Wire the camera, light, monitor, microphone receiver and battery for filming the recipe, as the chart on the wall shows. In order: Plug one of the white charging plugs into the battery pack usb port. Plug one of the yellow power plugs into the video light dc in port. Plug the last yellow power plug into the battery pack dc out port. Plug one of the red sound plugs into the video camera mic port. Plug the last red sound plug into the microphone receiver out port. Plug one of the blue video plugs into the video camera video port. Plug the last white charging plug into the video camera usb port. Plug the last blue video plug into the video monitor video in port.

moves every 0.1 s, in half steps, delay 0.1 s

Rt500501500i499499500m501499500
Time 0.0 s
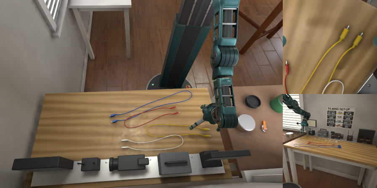C562 R596714322500600500495500400148t500416653i573542653m427542653e593631366

Rt500503500i495497501m505497501
Rt500522506i483490505m517490505
Rt500525507i483490505m517490505
Rt500525505i483490504m517490504
Rt500529501i483490502m517490502
Rt500532497i483490501m517490501
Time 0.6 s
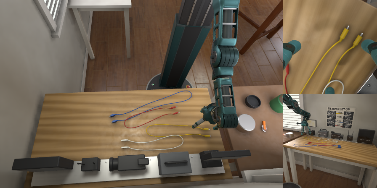C562 R596714322500600500495500400108t500441659i555532658m445532658e593631366

Rt500532494i483490500m517490500
Rt500530489i483490498m517490498
Rt500529486i486492497m514492497
Rt500527483i489494497m511494497
Rt500524481i492495497m508495497
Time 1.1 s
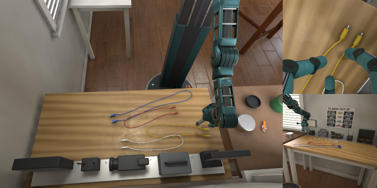C562 R596714322500600500495500400036t500490648i530517657m470517657e593631366

Rt500520481i494496497m506496497
Rt500516483
R501498488494498501500t500514479
R503496472485498500500t500510486
R514492457474488501500t500505491
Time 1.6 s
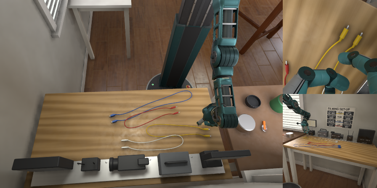C562 R596714322500600499495499400031t500523619i521512653m479512653e593632366

R525490447464476503500t500501495
R538488453459464505500t500500496
R547488462458456508500t500500496
R553484476459452512500t500500495
R554478489460450513500
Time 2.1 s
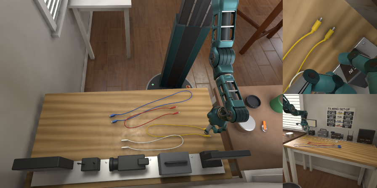C562 R603711309501595469519469407034t500528607i521512653m479512653e598643376

R552472503461450515500
R550464513462450517500
R546454525462450519500
R543444538463450521500t500501501
R537436549462452523500t500501502
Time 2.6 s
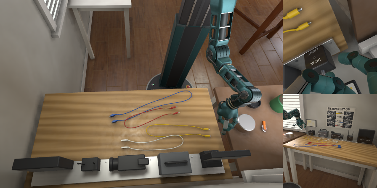C562 R616703310510580441560448439034t500528603i521512653m479512653e603658395

R530428557462454523500t500501502
R518424566465458524500t500501502
R510420572467464524500
R501420576469468523500t500500501
R491422578471470524500
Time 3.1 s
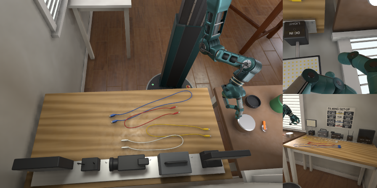C562 R623684325521563425587452484035t500530606i521512653m479512653e599667419

R485432575475474522500
R482446567480480520500
R481468552488486516500
R484490538497492512500
R489502520499496507500
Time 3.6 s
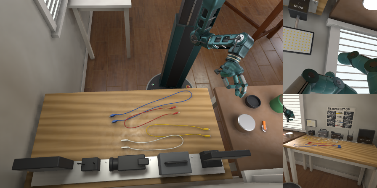C562 R620668343527552419594469511035t500530607i521512653m479512653e591669437

hold
hold
hold
hold
R500506500
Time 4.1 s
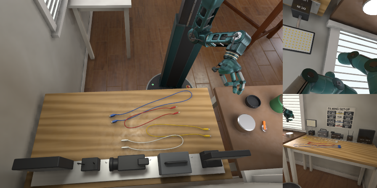C562 R618668345526553419595472513035t500530607i521512653m479512653e589669440

R500518500e501518497
R500534500e503538497
R500548500e501550497
R500556500e497548503
R500556500e497546503
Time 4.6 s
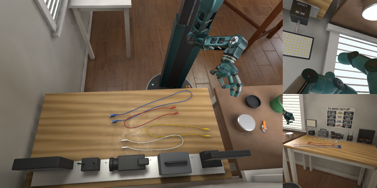C562 R618676345526553419595472513035t500530607i521512653m479512653e589675440

R500552500e498544501
R500546500e502544499
R500542500e503544497
R500530500e507544490
R500516500e506528493
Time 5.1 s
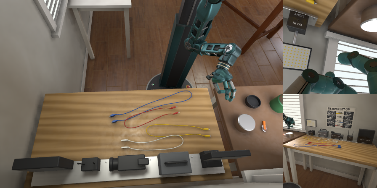C562 R618689345526553419595472513035t500530607i521512653m479512653e588687441

hold
hold
hold
hold
hold
B500500495
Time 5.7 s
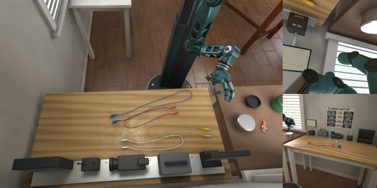C562 R618690345526553419595472513035t500530607i521512653m479512653e589691440

B500500486
B500500474
R498500501 B500500463
B500500453
B500500444
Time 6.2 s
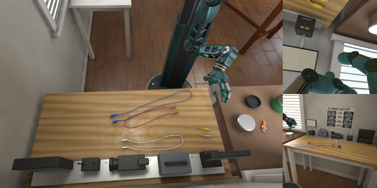C562 R611690344521553418596472507035t500530607i521512653m479512653e588691440

B499500436
R497500499 B499500428
B500500423
B500500419
B500500417
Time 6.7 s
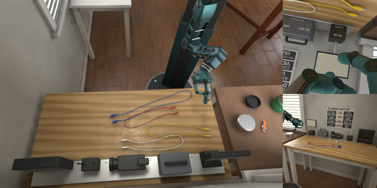C562 R584690343502553415595472485035t500530607i521512653m479512653e584691442

B499500415
B500500416
B500500418
B500500422
B499500427
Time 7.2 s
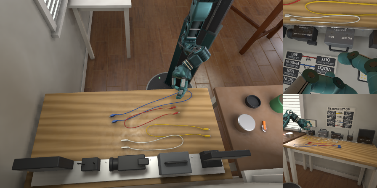C562 R551690350477553418586472458035t500530607i521512653m479512653e580691445

B499500434
B500500442
B500500451
R501500498 B500500461
B500500472
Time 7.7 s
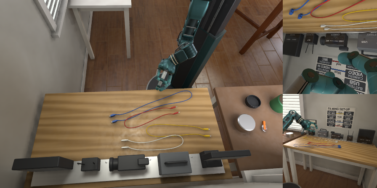C562 R528690362459553425574472439035t500530607i521512653m479512653e577691448

R503500499502500501500 B500500483
R502500499
B500500498
B500500498
B500500496
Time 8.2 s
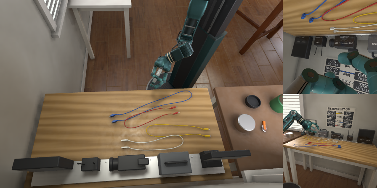C562 R523690366455553428571473435035t500530607i521512653m479512653e577691448

B500500494
B500500493
B500500491
B500500490
B500500488
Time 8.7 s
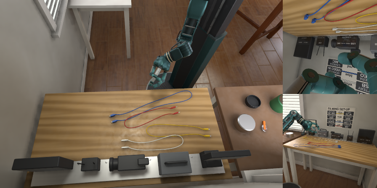C562 R521690367453553429569473433035t500530607i521512653m479512653e577691449

B500500487
B500500486
B500500485
B500500484
B500500483
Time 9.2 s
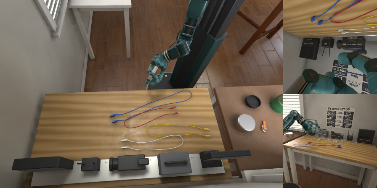C562 R517690370450553432566473430035t500530607i521512653m479512653e576691449

B500500482
B500500482
B500500482
B500500481
B500500481
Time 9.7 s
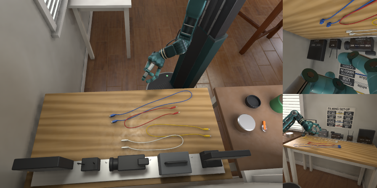C562 R512690375446553435562473426035t500530607i521512653m479512653e576691450

B500500481
B500500482
B499500482
B499500482
B500500482
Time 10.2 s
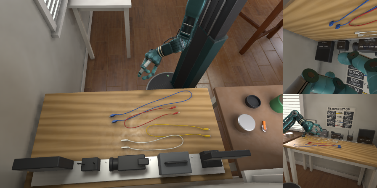C562 R507690381442553439557473422035t500530607i521512653m479512653e575691452

B500500483
R500500500 B500500485
B500500486
B500500486
B500500487
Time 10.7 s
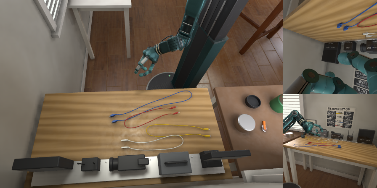C562 R502690386438553442552473419035t500530607i521512653m479512653e575691453

B500500489
B500500491
B500500492
B500500493
B500500495
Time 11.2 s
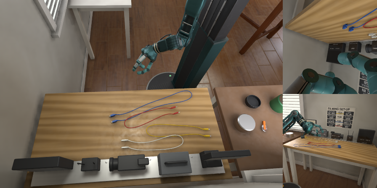C562 R500690390436553445549473417035t500530607i521512653m479512653e575691453

B500500497
hold
hold
hold
hold
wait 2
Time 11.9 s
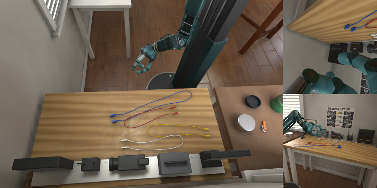C562 R499690390435553445548473417035t500530607i521512653m479512653e575691453

hold
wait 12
B500500501
B499500507
B496500519
B493500532
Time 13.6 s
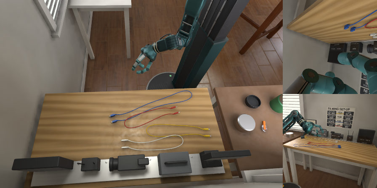C562 R499690390436553445549473417035t500530607i521512653m479512653e575691453

B491500545
R504498498 B489499556
B486499565
B485499572
R502500500 B484499577
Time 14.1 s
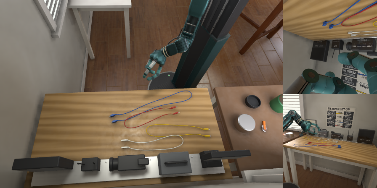C562 R517690377446553435562473426035t500530607i521512653m479512653e580691452

B483499581
B483499582
B483499581
B484499578
B485499573
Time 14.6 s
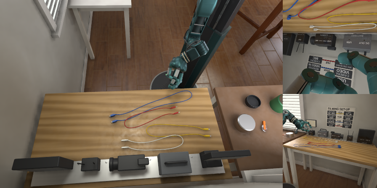C562 R550690363466553422580473446035t500530607i521512653m479512653e590691453

B487499565
B488499556
B490499544
R497500500 B493500532
B496500519
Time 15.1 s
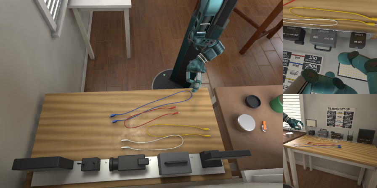C562 R577690359484553417590473465035t500530607i521512653m479512653e597691456

hold
R496500499 B500500495
B500500484
R500500500 B500500473
R500500500 B500500464
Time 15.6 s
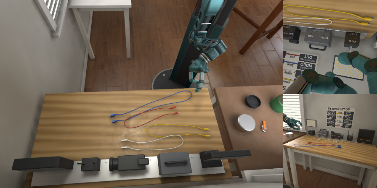C562 R579690360485553417590473467035t500530607i521512653m479512653e597691457

R499500502 B500500455
B500500446
B500500439
B500500432
B500500426
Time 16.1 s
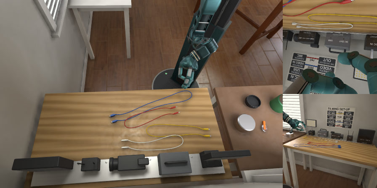C562 R561690366472553420583473452035t500530607i521512653m479512653e595691459

R499500502 B500500421
B500500417
B500500415
B500500414
B500500414
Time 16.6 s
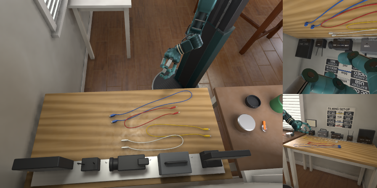C562 R534690383451553431567473431035t500530607i521512653m479512653e593691463

B500500415
B500500417
B500500421
B500500425
B500500431
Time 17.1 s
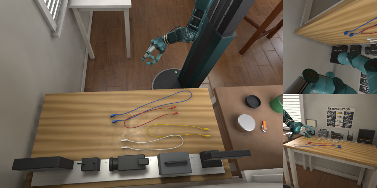C562 R511690409433553449544473414035t500530607i521512653m479512653e591691468

B500500438
B500500446
B500500454
R499500498 B500500463
B500500473
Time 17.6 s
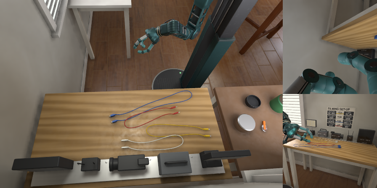C562 R501690431423553464524473407035t500530607i521512653m479512653e591691471

B500500483
R501500497
B503500503
B508500514
B514500525
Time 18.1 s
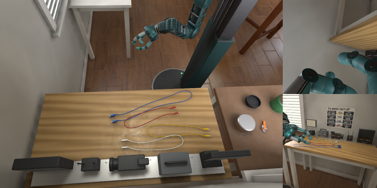C562 R499690437421553469519473406035t500530607i521512653m479512653e590691472

B520501534
B525501543
R497500497 B530501551
B535502558
B539502567
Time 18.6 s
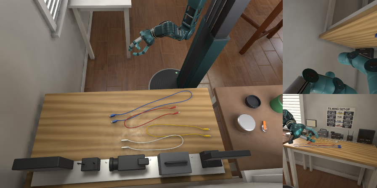C562 R493690422426553459531473409035t500530607i521512653m479512653e580691469

R500502498 B543503572
B546503577
B549504581
B550504584
B551504585
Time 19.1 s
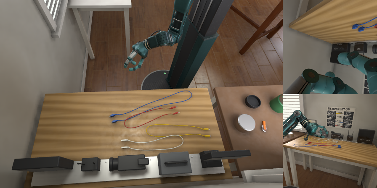C562 R488690391439553441553473420035t500530607i521512653m479512653e559691459

B551504585
B551504585
B550504584
B548504580
B546504577
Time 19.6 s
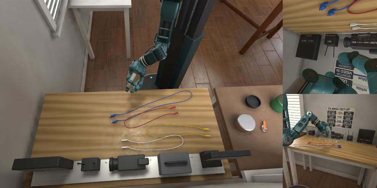C562 R491690354460553426575473440035t500530607i521512653m479512653e539691440

B543503571
B539503564
B535503557
B530502550
B525502540
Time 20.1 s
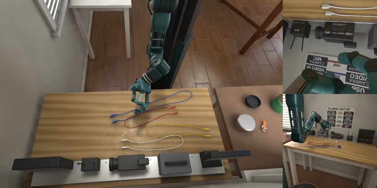C562 R503690325480553418588473460035t500530607i521512653m479512653e528691421

R500498503 B520502532
B514501523
R499498502 B508501513
hold
hold
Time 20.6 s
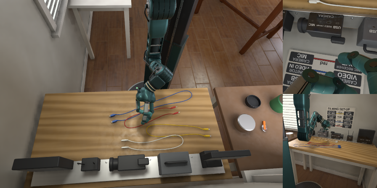C562 R509690314488553416591473470035t500530607i521512653m479512653e524691412

R500500503
hold
hold
hold
hold
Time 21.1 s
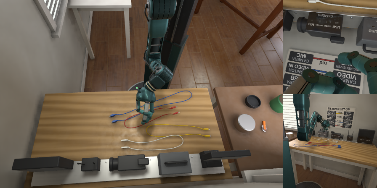C562 R510690314488553416591473470035t500530607i521512653m479512653e524691412

hold
B500500500
E513499
E538498
E573496
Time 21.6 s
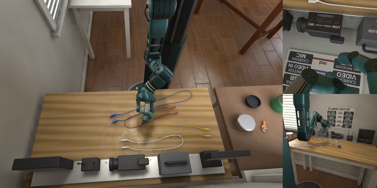C562 R510690314488553416591473470035t500530607i521512653m479512653e524691412

E606494
E630492
E641491
E636491
E617493
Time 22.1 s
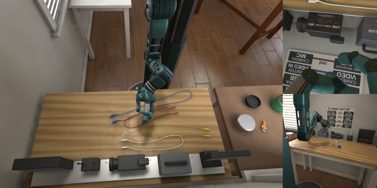C562 R510690314488553416591473470035t500530607i521512653m479512653e524691412

E586495
hold
hold
hold
hold
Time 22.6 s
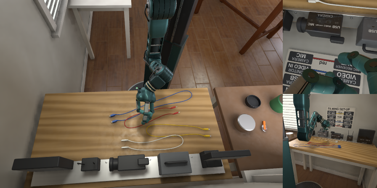C562 R510690314488553416591473470035t500530607i521512653m479512653e524691412

hold
hold
hold
R495490491501498508500
R490486481502496516500
R484510464515496528500
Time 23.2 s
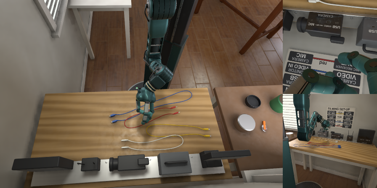C562 R509689314488553416592474470035t500530607i521512653m479512653e524691411

R479542454530496537500
R477566445544494545500
R477576445552492545500
R477578449554490544500
R479576454556492540500
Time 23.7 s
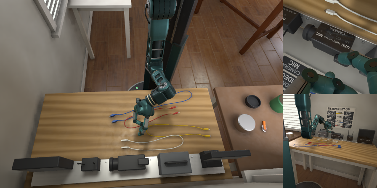C562 R504700303473569433596513474035t500530607i521512653m479512653e527690397

R482576458558492538500
R484572460559490534500
R487562471552492527500
R492550479544494521500
R497538490533494513500
